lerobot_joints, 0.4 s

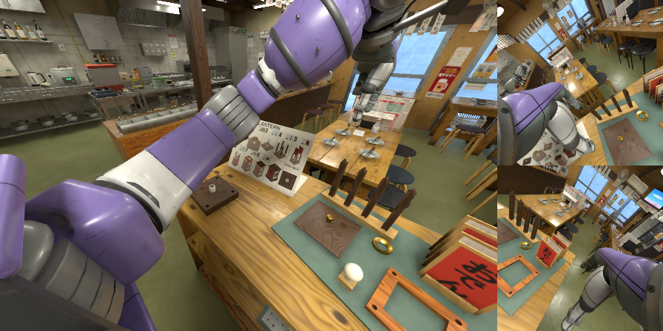R joints 84 88 -37 121 -97 82 -148, 420 -360 355, 0 0 -100, 100 0 0, 96, tips 15 -12 123, 21 106 124, 4 106 125, -13 107 122. L joints 113 25 -48 84 55 -108 40, 580 128 453, 0 0 -100, -100 2 0, 47, tips 15 -4 124, 15 -89 126, 6 -44 74, -10 -40 66. Torso joints 474. Base. Head 43 34. Camera 130 61 561, 60 56 -57, 68 -73 0
{"right_j1.pos": 84.2, "right_j2.pos": 88.2, "right_j3.pos": -37.2, "right_j4.pos": 121.0, "right_j5.pos": -96.9, "right_j6.pos": 81.7, "right_j7.pos": -147.6, "right_grip.pos": 100, "right_thumb_x.pos": 15.0, "right_thumb_y.pos": -12.0, "right_thumb_z.pos": 123.1, "right_index_x.pos": 21.1, "right_index_y.pos": 105.7, "right_index_z.pos": 124.2, "right_middle_x.pos": 4.0, "right_middle_y.pos": 106.3, "right_middle_z.pos": 125.3, "right_ring_x.pos": -12.5, "right_ring_y.pos": 106.7, "right_ring_z.pos": 121.6, "left_j1.pos": 112.6, "left_j2.pos": 25.5, "left_j3.pos": -47.7, "left_j4.pos": 84.2, "left_j5.pos": 54.6, "left_j6.pos": -108.1, "left_j7.pos": 40.0, "left_grip.pos": 49, "left_thumb_x.pos": 15.4, "left_thumb_y.pos": -4.4, "left_thumb_z.pos": 124.4, "left_index_x.pos": 15.2, "left_index_y.pos": -89.2, "left_index_z.pos": 125.5, "left_middle_x.pos": 6.2, "left_middle_y.pos": -43.6, "left_middle_z.pos": 74.3, "left_ring_x.pos": -10.0, "left_ring_y.pos": -40.0, "left_ring_z.pos": 66.4, "t1.pos": 473.9, "forward.pos": 0.0, "left.pos": 0.0, "turn_left.pos": 0.0, "pan.pos": 42.9, "tilt.pos": 34.5}

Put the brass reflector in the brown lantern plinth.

{"right_j1.pos": 84.5, "right_j2.pos": 88.1, "right_j3.pos": -37.0, "right_j4.pos": 121.0, "right_j5.pos": -96.8, "right_j6.pos": 82.0, "right_j7.pos": -147.6, "right_grip.pos": 100, "right_thumb_x.pos": 14.9, "right_thumb_y.pos": -12.0, "right_thumb_z.pos": 123.1, "right_index_x.pos": 21.1, "right_index_y.pos": 105.6, "right_index_z.pos": 124.3, "right_middle_x.pos": 3.9, "right_middle_y.pos": 106.3, "right_middle_z.pos": 125.3, "right_ring_x.pos": -12.6, "right_ring_y.pos": 106.7, "right_ring_z.pos": 121.6, "left_j1.pos": 109.3, "left_j2.pos": 22.2, "left_j3.pos": -55.8, "left_j4.pos": 84.0, "left_j5.pos": 52.8, "left_j6.pos": -99.3, "left_j7.pos": 34.4, "left_grip.pos": 49, "left_thumb_x.pos": 15.4, "left_thumb_y.pos": -4.5, "left_thumb_z.pos": 124.4, "left_index_x.pos": 15.3, "left_index_y.pos": -88.7, "left_index_z.pos": 125.5, "left_middle_x.pos": 6.0, "left_middle_y.pos": -43.7, "left_middle_z.pos": 74.7, "left_ring_x.pos": -10.0, "left_ring_y.pos": -40.3, "left_ring_z.pos": 66.7, "t1.pos": 472.7, "forward.pos": 0.0, "left.pos": 0.0, "turn_left.pos": 0.0, "pan.pos": 42.9, "tilt.pos": 34.5}
